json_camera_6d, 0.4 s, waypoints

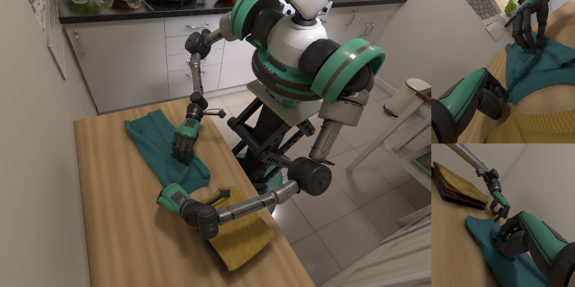R -106 46 818, -21 94 27, -14 24 -96, 16, tips 15 31 124, 21 62 125, 4 62 125, -12 63 122, -27 64 109. L -148 183 734, -38 38 85, 63 78 -7, 0, tips 21 -44 80, 18 -42 121, 6 -44 75, -10 -40 66, -22 -39 59. Base. Camera 1485, 11 -64 -76
{"right": {"position": [-0.106, 0.046, 0.818], "rotation": [0.968, 0.237, -0.084, -0.142, 0.240, -0.960], "gripper": 0.016, "thumb": [0.015, 0.031, 0.124], "index": [0.021, 0.062, 0.125], "middle": [0.004, 0.062, 0.125], "ring": [-0.012, 0.063, 0.122], "little": [-0.027, 0.064, 0.109]}, "left": {"position": [-0.148, 0.183, 0.734], "rotation": [0.684, -0.502, 0.530, 0.626, 0.777, -0.072], "gripper": 0.000, "thumb": [0.021, -0.044, 0.080], "index": [0.018, -0.042, 0.121], "middle": [0.006, -0.044, 0.075], "ring": [-0.010, -0.040, 0.066], "little": [-0.022, -0.039, 0.059]}, "base": [0.000, 0.000, 0.000]}

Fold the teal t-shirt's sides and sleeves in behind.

{"right": {"position": [-0.106, 0.043, 0.816], "rotation": [0.968, 0.236, -0.086, -0.144, 0.243, -0.959], "gripper": 0.026, "thumb": [0.015, 0.026, 0.124], "index": [0.021, 0.068, 0.125], "middle": [0.004, 0.068, 0.125], "ring": [-0.012, 0.068, 0.122], "little": [-0.027, 0.070, 0.109]}, "left": {"position": [-0.148, 0.184, 0.735], "rotation": [0.684, -0.502, 0.529, 0.626, 0.776, -0.072], "gripper": 0.000, "thumb": [0.022, -0.044, 0.080], "index": [0.018, -0.040, 0.121], "middle": [0.006, -0.044, 0.075], "ring": [-0.010, -0.040, 0.066], "little": [-0.022, -0.039, 0.060]}, "base": [0.000, 0.001, 0.000]}
